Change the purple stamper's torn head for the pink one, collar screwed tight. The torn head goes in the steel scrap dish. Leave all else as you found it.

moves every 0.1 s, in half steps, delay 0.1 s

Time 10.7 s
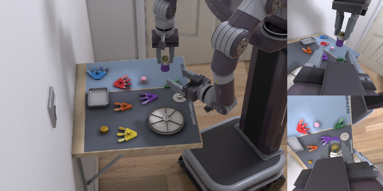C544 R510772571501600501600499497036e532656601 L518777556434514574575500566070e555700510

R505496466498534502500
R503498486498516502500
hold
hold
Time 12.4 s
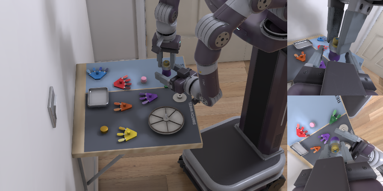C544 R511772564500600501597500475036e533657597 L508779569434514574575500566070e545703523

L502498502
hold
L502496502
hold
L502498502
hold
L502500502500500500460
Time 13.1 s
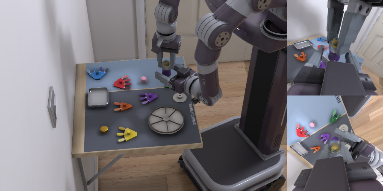C544 R511772564500600501597500475036e533657597 L508779569434514574575500566070e545703524

L502498502500500500460
L502498502500500500460
L502498502500500500465
R502498500500492500500
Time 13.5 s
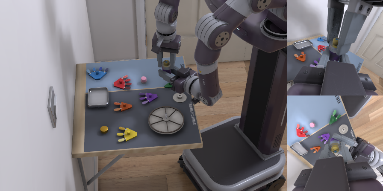C544 R511772564501600501597500475036e533657597 L508779569434514574575500567033e545703524

R500498500500456500500
R500498500498414500500
R502498502498396500500
R502498502498394500500
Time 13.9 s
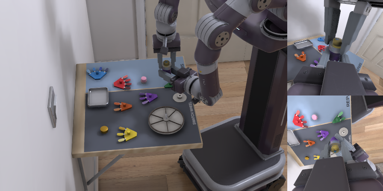C544 R511772564501600501598499517036e533657597 L508779569434514574574500567033e545703524

R500498500498394500500
R500498500498394500500
R500498500498394502500
R500498500498394502500
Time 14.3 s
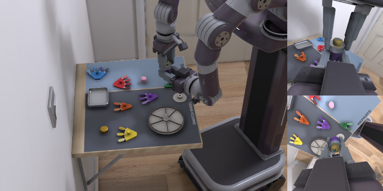C544 R511771564501600501556498583036e533657597 L508779569434514574575500567033e545703524

R500498500498394502500
R500498500498394500500
R500498500498394500500
R500498500496394499500
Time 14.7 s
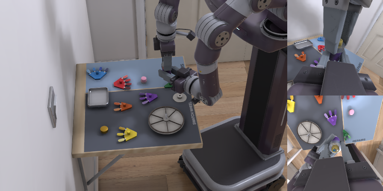C544 R511771565501600502480498598036e533657597 L508779569434514574575500567033e545702524

R500498500496394499500
R500498500498394500500
R500498498498396500500
R500498498498394500500
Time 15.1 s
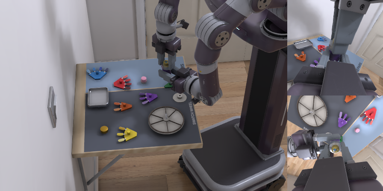C544 R511771565501600502416500554036e533657597 L508779569434514574575500567033e545702524

R500498498496394499500
R500498500496394499500
R500498500498394500500
R500498500498394500500
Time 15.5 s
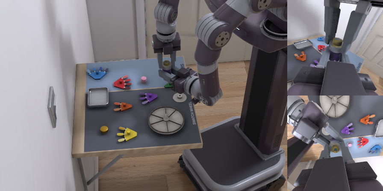C544 R511771565501600501403501478036e533657597 L508779569434514574575500567033e545703524

R500498498498394500500
R500498498498396500500
R502498500496394499500
R502498500496394499500
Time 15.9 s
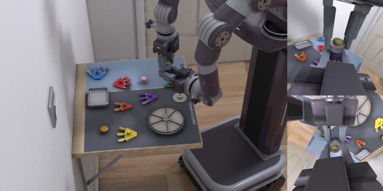C544 R511771564501600502448502415036e533657597 L508779569434514574575500567033e545703523

R500498500498394502500
R500498500498394500500
R502498500496394499500
R502498500496402499500
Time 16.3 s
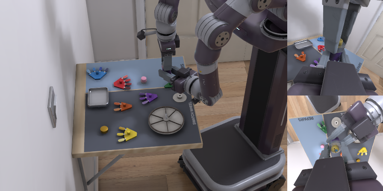C544 R511771564501600502525501403036e533656597 L508779569434514574575500567033e545703524

R502498500498440500500
R502498500498478500500
hold
L502498502
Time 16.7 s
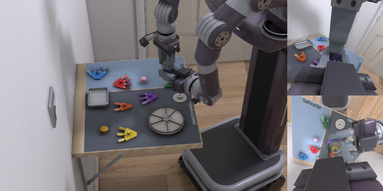C544 R511771564501600501559501419036e533656597 L508779569434514574575500567033e545702524

R502498500498500500512
hold
hold
R502500502
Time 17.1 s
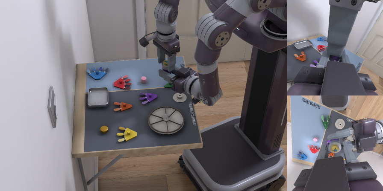C544 R511771564501600501559500419048e533656597 L508779569434514574575500567033e545703524

R502500502500508500500
R502498502500544500500
R502498502500582502500
R502498502500602502500
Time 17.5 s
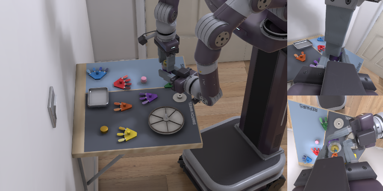C544 R511771564501600500539500408048e533656597 L508779569434514574575500566033e545703524

R502498502502604500500
R500498502502604500500
R502500500500604500500
R502500500500604500500
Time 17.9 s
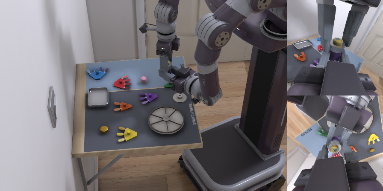C544 R511771564501600501463501407048e533656597 L508779569434514574575500567033e545703524

R502498502502604500500
R502498502502604502500
R502498502500604502500
R502498502500604500500
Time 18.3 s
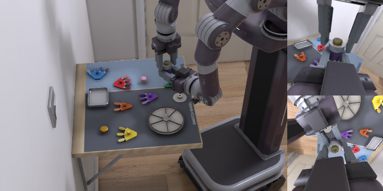C544 R511771564500600501408501461048e533656597 L508779569434514574575500567033e545703524

R502498502500604500500
R502498500500604500500
R502498500500604500500
R502500502502604500500
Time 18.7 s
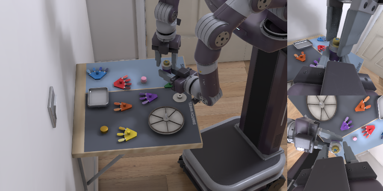C544 R511771564501600500407501537048e532656597 L508779569434514574575500567033e545703524

R502500502502604500500
R502498502500604502500
R502498502500604502500
R502498500500604500500
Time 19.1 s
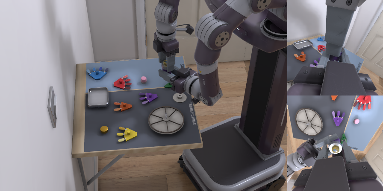C544 R511771564500600501461499592048e532656596 L508779569434514574575500567033e545703524

R500498500500596500500
R500498502500560500500
hold
hold
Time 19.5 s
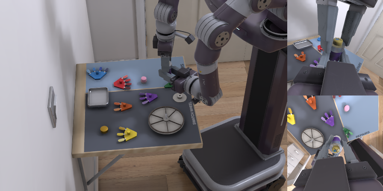C544 R511771564501600501516499599048e532656596 L508779569434514574575500567033e545703524

hold
R502498500500500502460
R502498500500500502460
R502498500500500500462
hold
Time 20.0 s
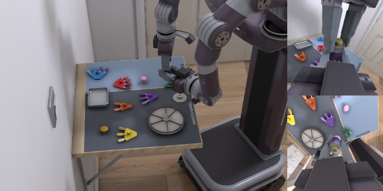C544 R511771564500600501516499599037e532656596 L508779569434514574575500567033e545703523

R500498500498476500500
R500498500498434500500
R500498500498406500500
R502498500498398500500
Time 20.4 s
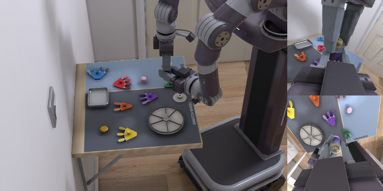C544 R511771564501600501493499600037e532656596 L508779569434514574575500567033e545703524

R500498500498396500500
R500498500498394500500
R500498500498394500500
R500498500498396502500
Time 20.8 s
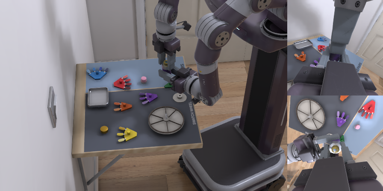C544 R511771564501600501425500566037e532656596 L508779569434514574575500567033e545702524

R500498502498396502500
R502498502498396500500
R500498502500396500500
R500498500500396502500
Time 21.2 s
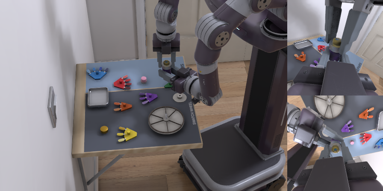C544 R511771564501600501400501494037e532656597 L508779569434514574575500567033e545703524

R500498500498396502500
R500498500498396502500
R500498502498396502500
R500498502498396502500
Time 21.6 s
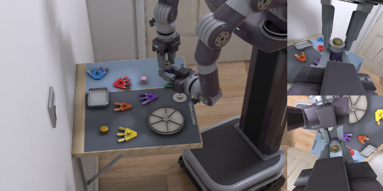C544 R511771564502600501433502425037e532656596 L508779569434514574575501567033e545703524

R500498500498396502500
R500498500496396501500
R500498500496396499500
R500498500496396499500
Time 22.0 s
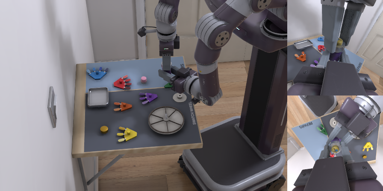C544 R511771564501600502506502400037e532656596 L508779569434514574575500567033e545702524

R500498500496418499500
R500498500498460502500
R500498500498490502500
hold
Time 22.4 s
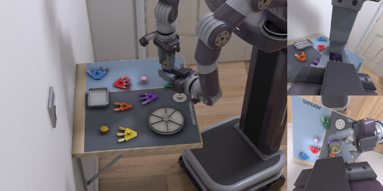C544 R511771564501600502559501419037e532655596 L508779569434514574574500567033e545702524

hold
R500500500498502500511
hold
hold
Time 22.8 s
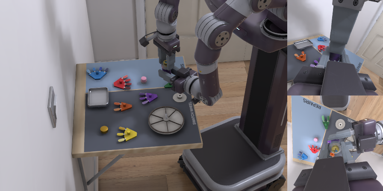C544 R511771564501600501559501419047e532656596 L508779569434514574575500567033e545702524

hold
R502498502500524500500
R502498502500564500500
R502498502500594502500
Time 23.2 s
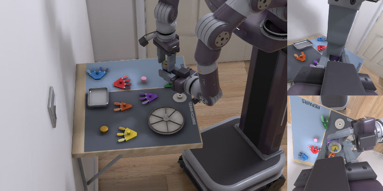C544 R511771564501600501553500415048e532656596 L508779569434514574575500566033e545703524

R502498502500604502500
R502498502500604500500
R502498502502604500500
R502500500502604500500
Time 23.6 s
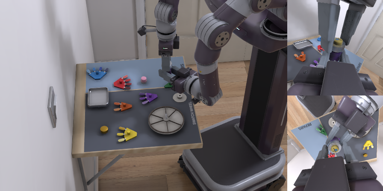C544 R511771564501600500482500402048e532655596 L508779569434514574575500567033e545703524

R502500500500604500500
R502498502500604500500
R502498502502604500500
R502498502502604502500
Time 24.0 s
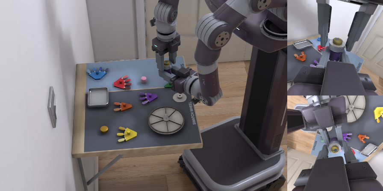C544 R511771564501600500417501444048e532655596 L508779569434514574575500567033e545703524

R502498500500604502500
R502498500500604500500
R502498502500604500500
R500498502500604500500
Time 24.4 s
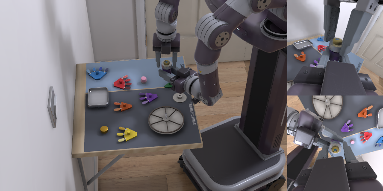C544 R511771564501600501402500518048e532655596 L508779569434514574575500567033e545703524

R502498502500604500500
R502498502500604500500
R502498500502604500500
R502500500502604500500
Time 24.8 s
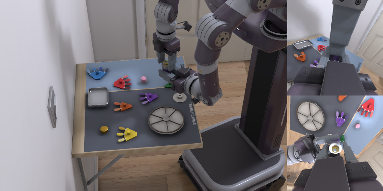C544 R511771564501600500444500583048e532655596 L508779569434514574575500567033e545703524

R502500502500604502500
R502498502500580502500
R502498502500538500500
hold
